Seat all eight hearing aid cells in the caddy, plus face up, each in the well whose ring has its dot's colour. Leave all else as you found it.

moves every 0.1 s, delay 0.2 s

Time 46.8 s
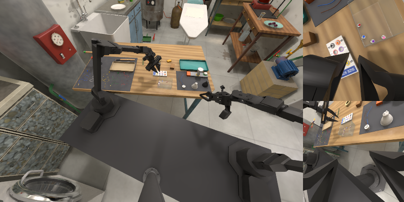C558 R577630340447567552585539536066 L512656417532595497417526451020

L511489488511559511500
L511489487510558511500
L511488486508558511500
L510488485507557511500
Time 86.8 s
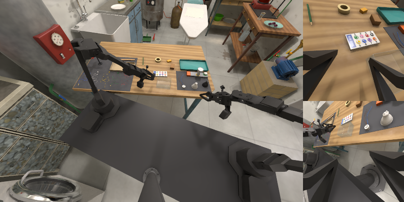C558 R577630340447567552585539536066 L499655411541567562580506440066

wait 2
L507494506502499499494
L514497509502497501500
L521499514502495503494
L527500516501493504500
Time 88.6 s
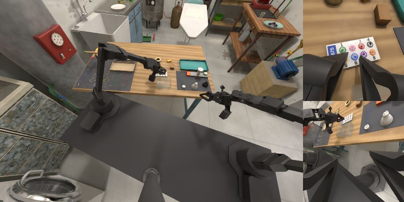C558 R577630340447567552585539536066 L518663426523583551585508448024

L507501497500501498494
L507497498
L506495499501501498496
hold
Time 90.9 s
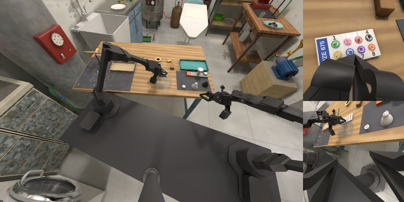C558 R577630340447567552585539536066 L520668424524584548584507446000

hold
L506474507502499497508
L510456506504499496530
L511447505
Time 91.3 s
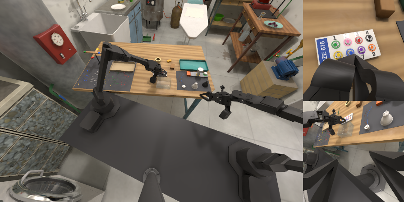C558 R577630340447567552585539536066 L519668425524584548584507446002

L512444505
L511455503
hold
hold
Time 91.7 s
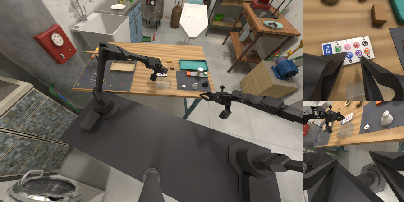C558 R577630340447567552585539536066 L520660425523584549585507447030

hold
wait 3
L508464503503501496494
L506454501504501496512
L496450492504499496500
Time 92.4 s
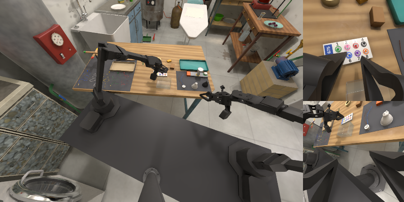C558 R577630340447567552585539536066 L520659425523584549585507448027

L486456483506498495518
L480470477509497496500
L480484478512497497505
L484491480514498496500
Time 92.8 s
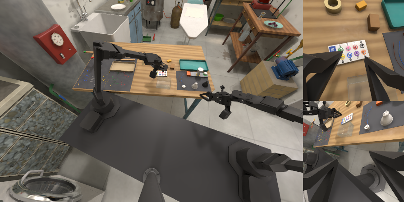C558 R577630340447567552585539536066 L518651424523583551586508449047

L487493482514500495505
L488493484513502494500
L488493484511505493505
L487494486509506492500
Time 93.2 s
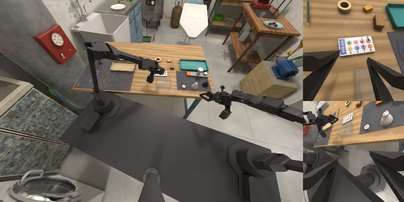C558 R577630340447567552585539536066 L510652416522575562589511456057

L487494487507507492503
L488495489505507493500
L490495490504507494500
L492495492502506495500
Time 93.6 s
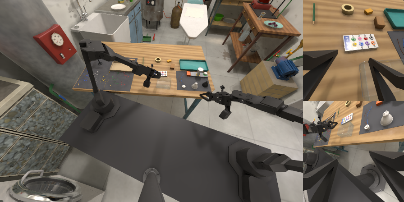C558 R577630340447567552585539536066 L505653412529569566588508453065

L494494495501505496500
L496492498
hold
hold
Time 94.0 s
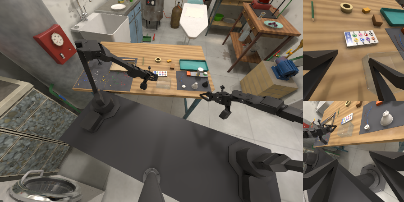C558 R577630340447567552585539536066 L503655409535568565585506448065

hold
hold
hold
hold
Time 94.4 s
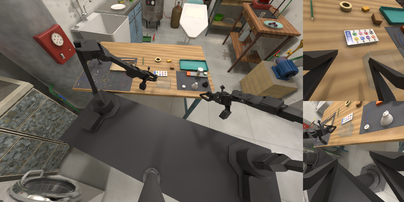C558 R577630340447567552585539536066 L502655408536568564585506447065

hold
hold
hold
hold
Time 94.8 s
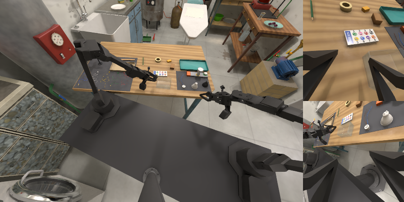C558 R577630340447567552585539536066 L502655408536568564585506447065

hold
hold
hold
hold
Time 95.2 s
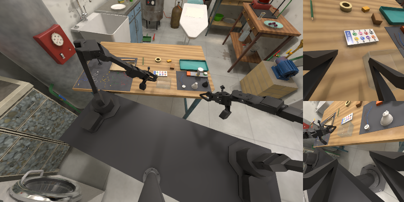C558 R577630340447567552585539536066 L502655408536568564585506447065

done
